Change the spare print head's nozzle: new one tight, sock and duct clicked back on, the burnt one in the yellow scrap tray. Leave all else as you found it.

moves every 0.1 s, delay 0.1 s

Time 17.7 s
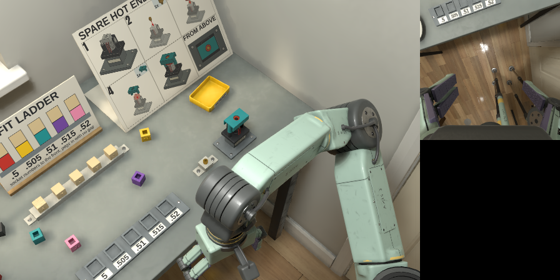C555 R508716336500600500588500547120e568691393

hold
B504501501
B515503504
B529505508
B543508512
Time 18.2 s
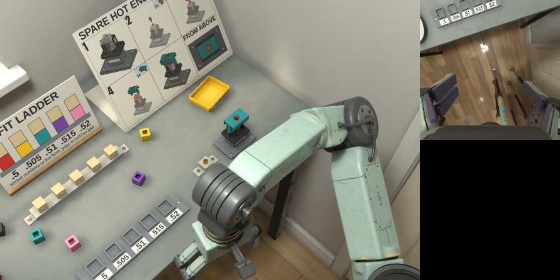C555 R504715339500600501588500548120e563691397

B552510515
B557511516
B559512516
B556511515
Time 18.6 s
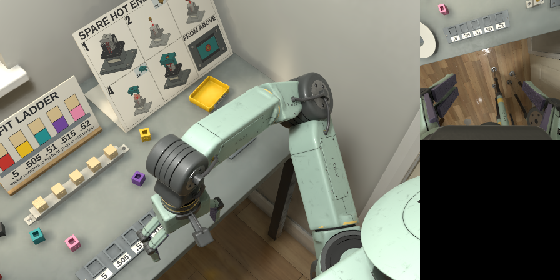C555 R485716353500600500585500552120e541691413

B550510514
B540507512
B527505508
B513502504
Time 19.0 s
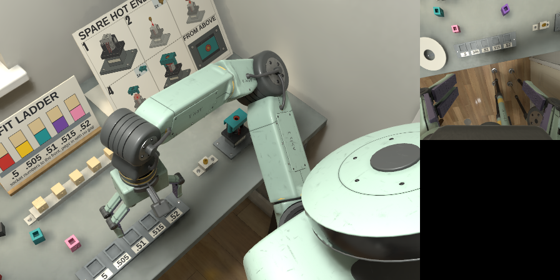C555 R470716363500600500584500555120e524691425

hold
hold
hold
hold
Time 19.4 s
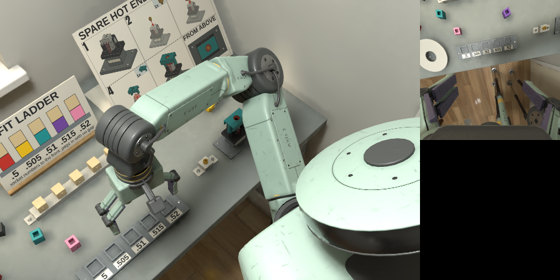C555 R470716363500600500583500555120e524691425

hold
hold
R506504511500499500460
R513508523500498500460e521514513
R520511535500498500460e540512515
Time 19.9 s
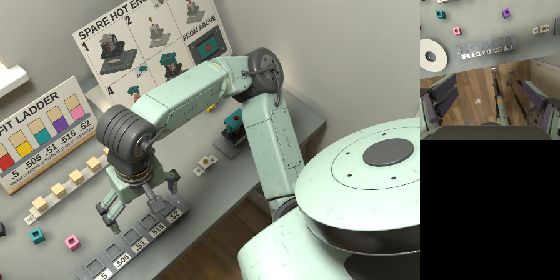C555 R471717366500600500583500556119e528694428

R523513541500498500462e554508512
R526515544500497500500e564504507
R526515545500497500500e562505502
R526514544500497500500e558506498
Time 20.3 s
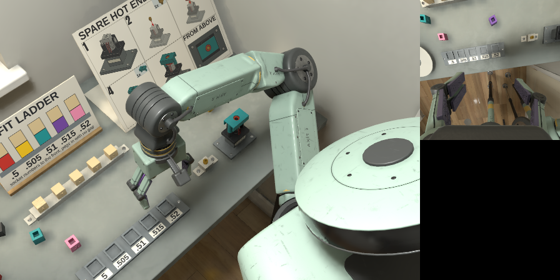C555 R482723384500600500581500559087e553698431

R525515544501497500500e554506494
R525515545501497500500e555501487
R525514544501497499500e548502486
R526514544500497499500e543505486
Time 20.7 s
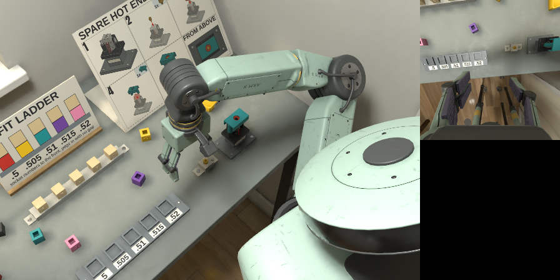C555 R493729403500600500578500563078e576700427

R525515544500497500500e539506486
R525515544501497500500e536502483
R526515544501497500500e531504484
R525515544501497500500e528501483
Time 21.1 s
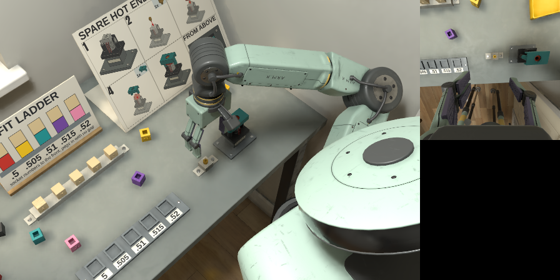C555 R504736421500600499575500566078e592702421

R525514544501497500500e521505488
R524513543501497500500e516512494
R521513538e511515498
R517511530501498500500
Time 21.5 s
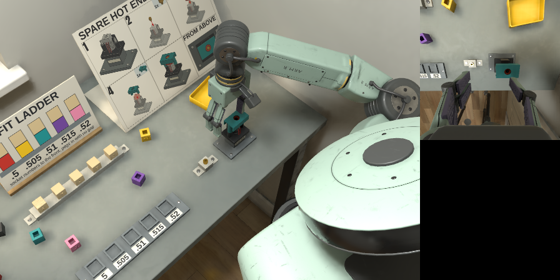C555 R515742440499600499572501570078e599707417

R512507520
R506503511
hold
hold
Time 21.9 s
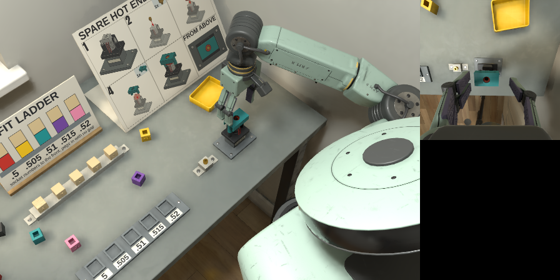C555 R519744447499600500571501571078e601709417

hold
hold
R499509495
R498518490
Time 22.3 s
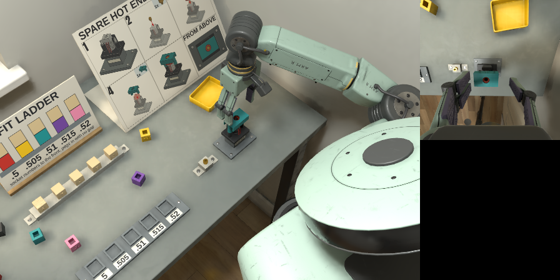C555 R519744447500600500571500571078e601710417

R498522492
R499518497
R500511500
R500504500
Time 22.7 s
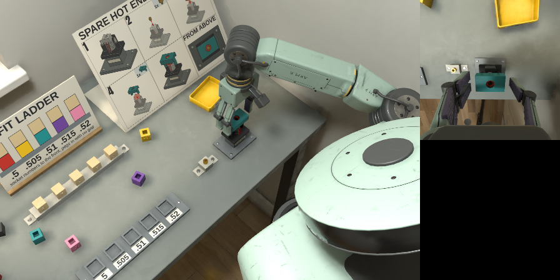C555 R519753445500600500571500571078e602713417

hold
R500500500500500500468
hold
hold
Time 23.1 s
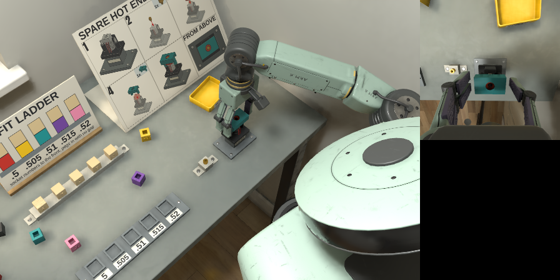C555 R519753445500600500571500571074e602713417

hold
hold
hold
hold
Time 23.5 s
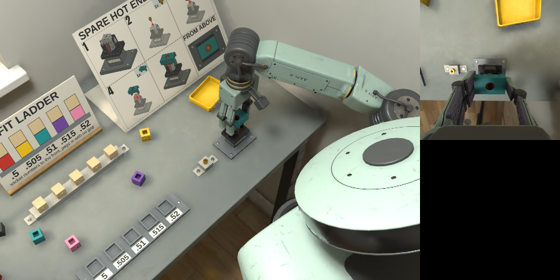C555 R519753445500600500571500571056e602713417

hold
hold
hold
R500495500
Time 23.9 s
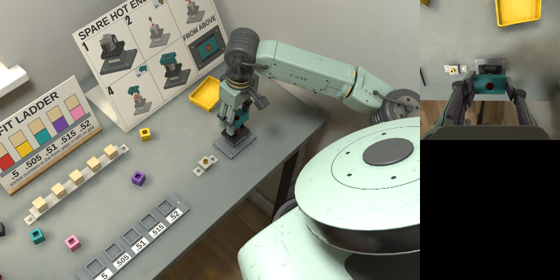C555 R519753445500600500571500571056e602713417

R500490500
R500486500
R501484500
R505475499
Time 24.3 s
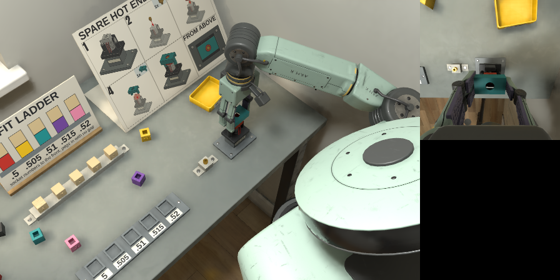C555 R519748445500600500571500571056e602711417

R512467496e505481489
R530477492e521478472
R545494489e533490463
R545517490e536512467
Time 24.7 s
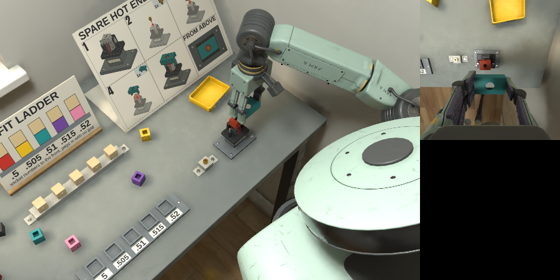C555 R530739441500600501571500571056e610705407

R536534492
R519545495499500499500
R506548498
R501540500
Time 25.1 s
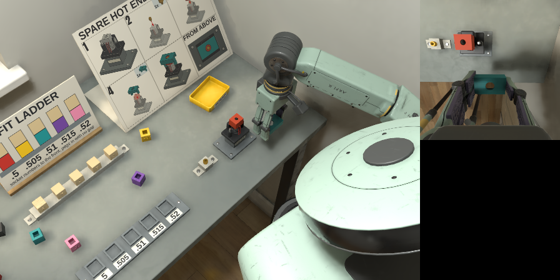C555 R540756439500600500571500571056e619716401

R500527500
R500513500
hold
R500500500
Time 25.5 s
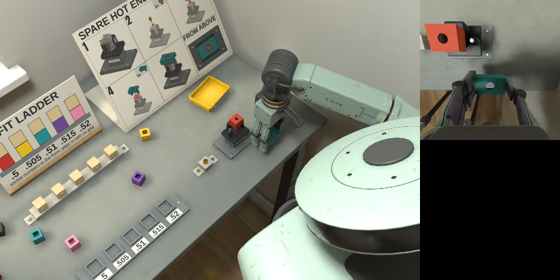C555 R540764439500600500571500571056e620720400

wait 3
R500509500
R500517500
R500518500
R500513500
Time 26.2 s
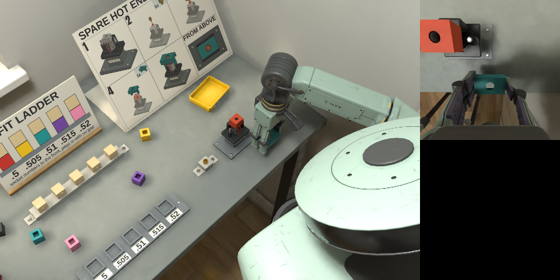C555 R540768439500600500571500571056e620723400

hold
R500502500
hold
hold
R500500500500500500522
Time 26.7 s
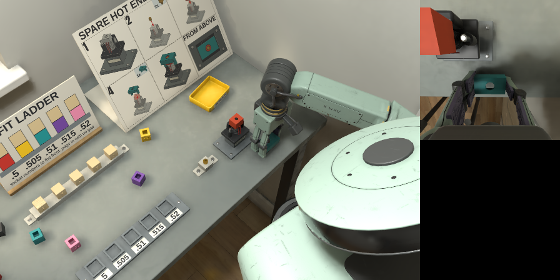C555 R540771439500600500571500571056e620724400

hold
hold
hold
hold
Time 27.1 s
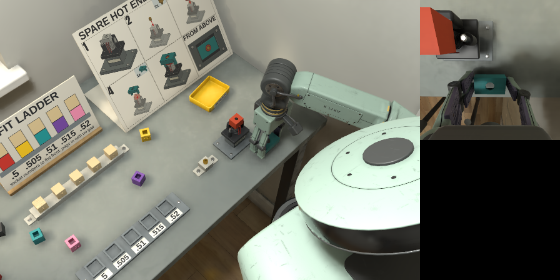C555 R540771439500600500571500571074e620724400

hold
R500493500
R500481500
R500466500
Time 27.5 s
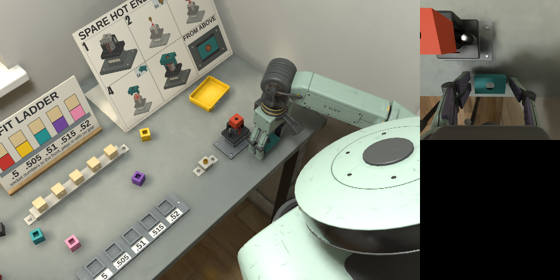C555 R540769439500600500571500571078e620722400

R500454500e495473499
R494451502500500500466
R483455504
R469467507
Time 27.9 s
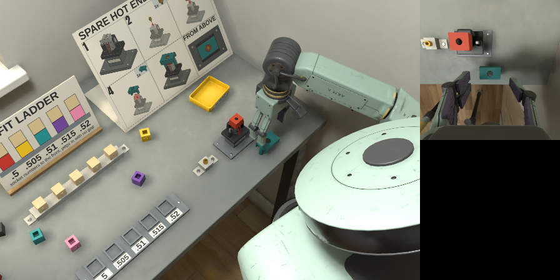C555 R538750440500600500571500571075e616711402

R457484510
R456500511
R468513508
R481520505
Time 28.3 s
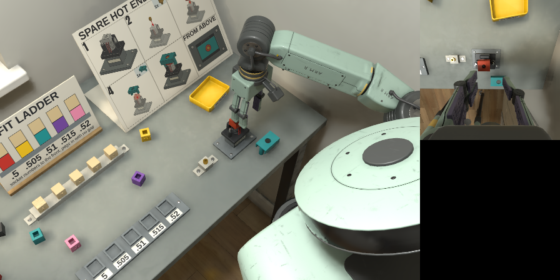C555 R522745444500600500571500571044e603706414

R493522502e497507505
R498517500e502504500
R500508500e502502499
hold
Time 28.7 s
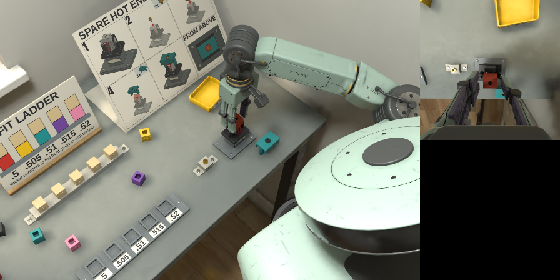C555 R518752444500600500571500570044e602708415

hold
R500500500500500500477
hold
hold
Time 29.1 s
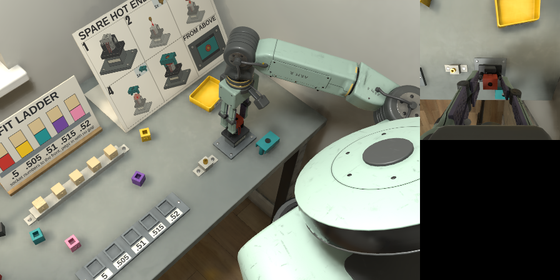C555 R518752444500600500571500570040e602708415

hold
hold
hold
hold
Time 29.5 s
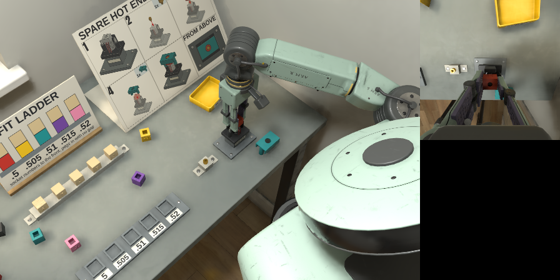C555 R518752444500600500571500570028e602708415

R500500500500500500492
hold
hold
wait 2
R500496500
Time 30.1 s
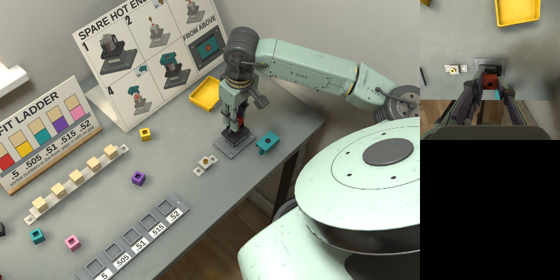C555 R518752444500600500571500570028e602708415

R500491500
R500483500
R501476498
R505477485
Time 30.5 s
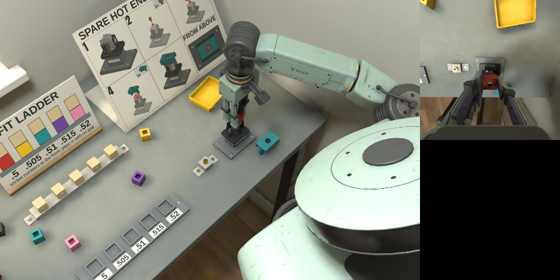C555 R519746444500600500571500571028e602705414

R510483470
R512495460
R513508458e520503482
R510525469e517510487
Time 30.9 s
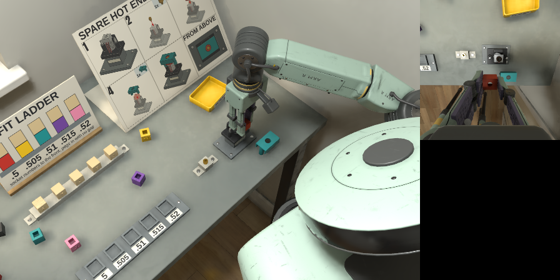C555 R523743429500600501571499571028e608704408

R506538481e512516494
R502544492e508520500
R500541497e504519503
R500532499e504515502
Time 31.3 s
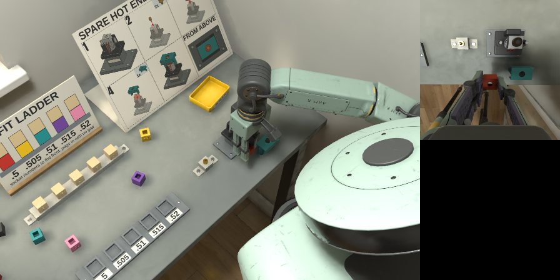C555 R525760424500600500571500570028e612711407

R500521500
R501510500
R500503500
hold
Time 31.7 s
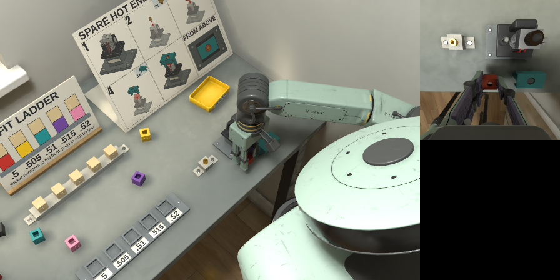C555 R525766424500600500571500570028e613714407

hold
R500509500
R500518500
R500518500
R500512500
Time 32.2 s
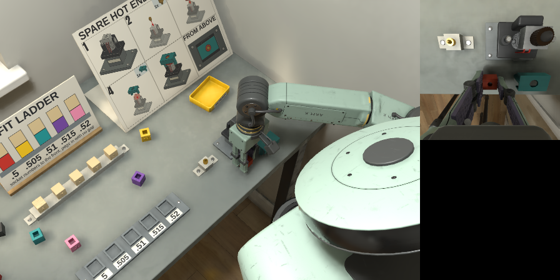C555 R525770424500600500571500570028e613717408

R500506500
hold
hold
R500500500500500500516
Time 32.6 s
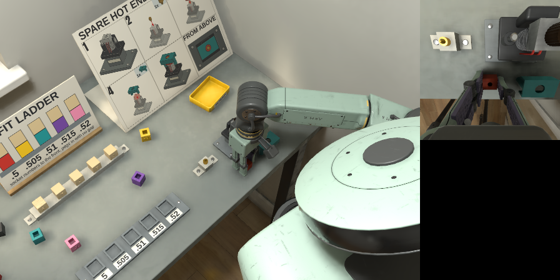C555 R525773424500600500571500570028e613717408

hold
hold
hold
hold
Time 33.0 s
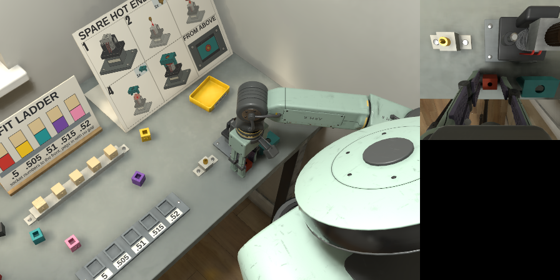C555 R525773424500600500571500570044e613717408

hold
R500498500
R500486500
R500474500500504500500
R500471500500523500500
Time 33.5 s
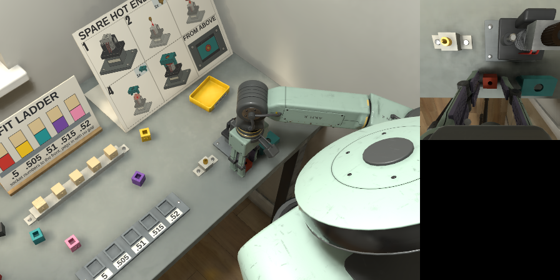C555 R525769424500600500571500570044e613715407

R500473500500543500482e498466488
R500474500499554500500e497460484
R500475500499557500500e497474490
R500476501500557500500e498488496
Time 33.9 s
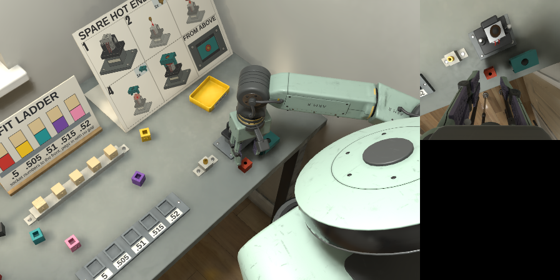C555 R525757424500600500599500514036e612701402

R500478502500556500500e497489496
R499479503500558500500e496492499
R498482505499557500500e496495502
R497485509499559500500e495497505
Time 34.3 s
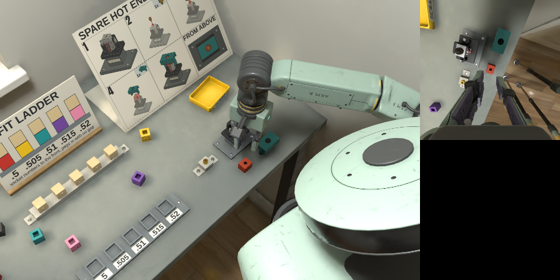C555 R524747425500600500576500435026e611698402

R497489510500557500500e494499506
R496492512500557500500e494499506
R495494515500557500500e493499508
R495497517500557500500e492503511
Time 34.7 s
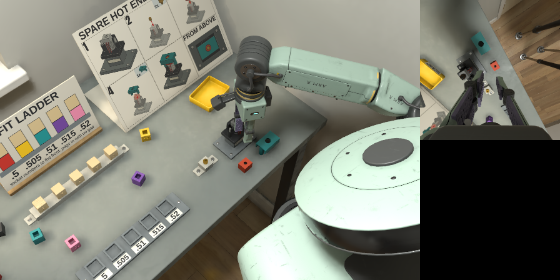C555 R523743430500600500502500400026e608697404

R494499518500558500500e491498508
R494500519500558500500e491498507
R494500520500558500500e491501509
R495501518500557500500e492498507
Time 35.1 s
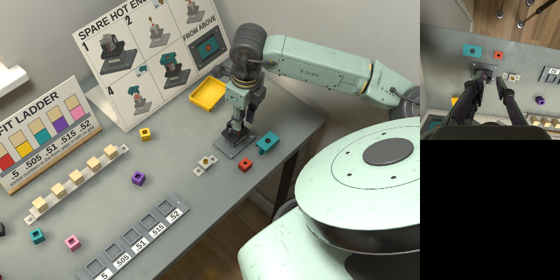C555 R520742438500600500426500433026e604697408

R495502516500557500500e493500507
R496505512501558500500e495499504
R498508508501558500500e497503504
R499510504500558500500e499503502
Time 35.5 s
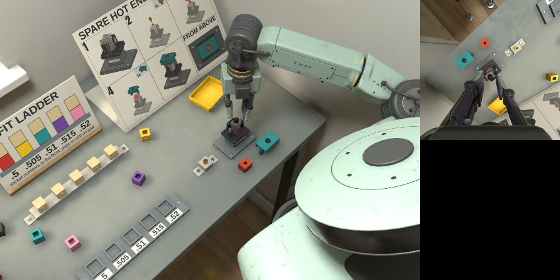C555 R519744444500600500401500511026e601697411

R499512502500557500500e500503501
R500513501500554500500e501505502
R500512500500551500500e502505502
R500509500500540500500e501499499
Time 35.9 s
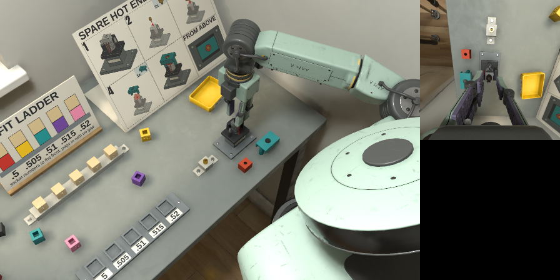C555 R518749445500600500440500580026e602699411

R500506500500527500474
R500503500500513500500
R500501500500504500500
hold
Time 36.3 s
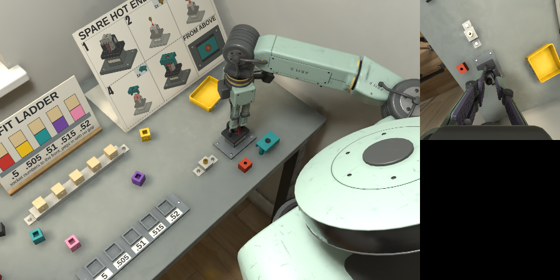C555 R518751445500600500470500596015e602697410

hold
hold
hold
hold
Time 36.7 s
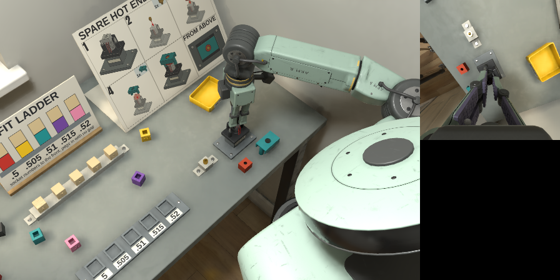C555 R519751445500600500471500596010e602697410

hold
hold
R500499500500475500500
R500499500500450500500
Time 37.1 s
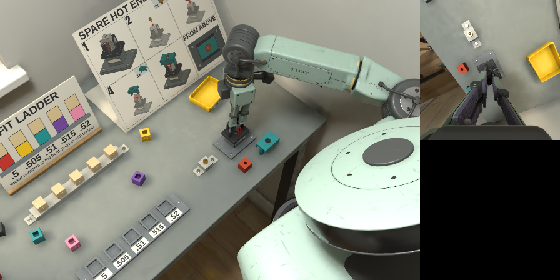C555 R519751445500600500458500591010e602698411

R500499500500439501500
R500499500500440501500e500528512
R500499500500439500500e500515507
R500499500500439500500e500507503
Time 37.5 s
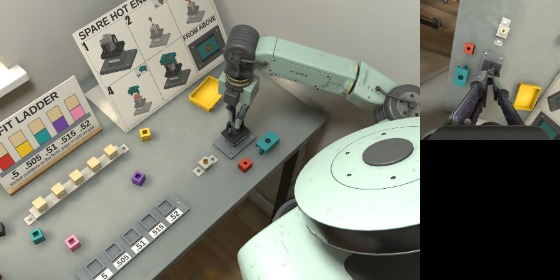C555 R518751444500600500403500525010e602708415

R500499500501438501500e501500499
R500499500500438500500e501502500
R500499500500439500500e501496498
R500499500500441500500
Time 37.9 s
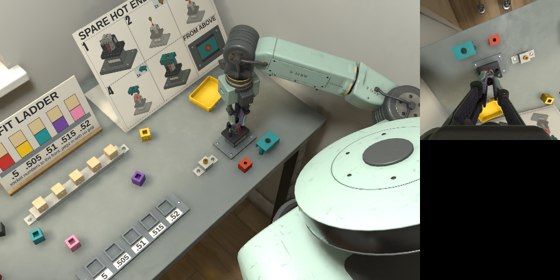C555 R519751444500600500420500439010e602708415

R501499500501439501500e501500499
R501499500500438501500e502498498
R501499500500439500500e501496498
R501499500500439500500e500501500
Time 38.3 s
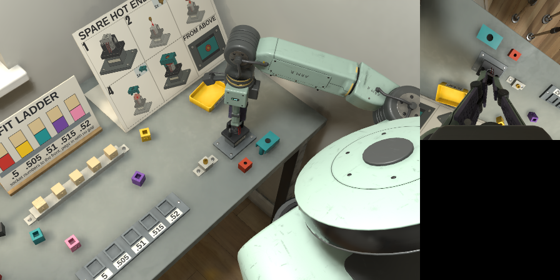C555 R519751444500600500498500400010e602708415

R501499501500439500500e501499499
R501499501500440500500e501496498
R500499501501438500500e500500500
R500499501501438500500e500500500
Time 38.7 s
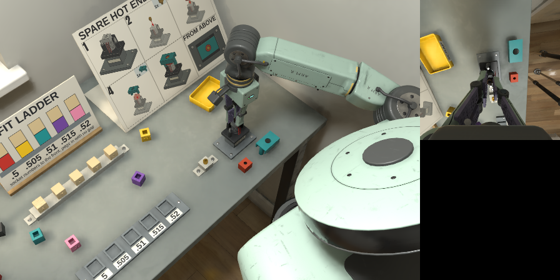C555 R519751444500600500578500437010e602708415

R500499501500440500500e500502501
R500499501500439500500e500497499
R500499501500439500500e501501500
R500499501501438500500e500498499
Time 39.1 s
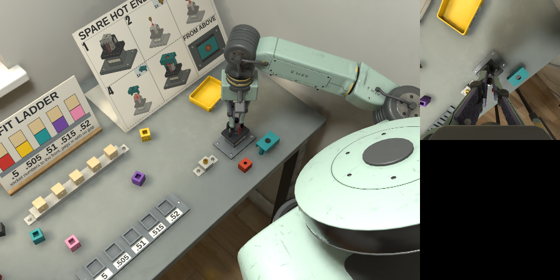C555 R519751444500600500598500520010e602708415

R500499501500438500500e500502501
R500499501500443500500
R500499501500464500500
hold
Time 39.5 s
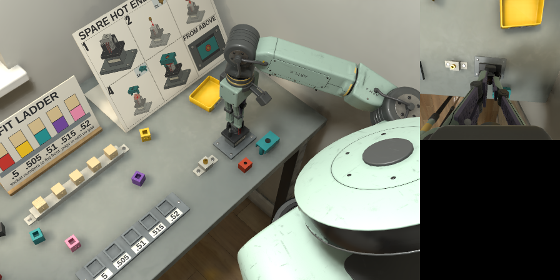C555 R519751445500600500557500582010e602712417

hold
hold
R500499500500525500510
R500499500500550500509
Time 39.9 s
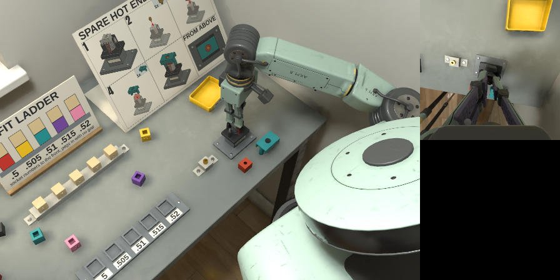C555 R519751445500600500565500576010e602711417

R500499500500562500500e503474488
R501500500500562500500
R501500499500561500500
R500500499500561500500e500489494
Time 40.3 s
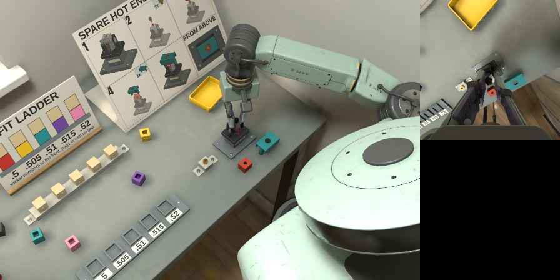C555 R519751445500600500600500496019e602700412

R500499499500561500500e500498498
R499500500500561500500e500500500
R500500500500562500500e501501500
R500500500500560500500e500497499
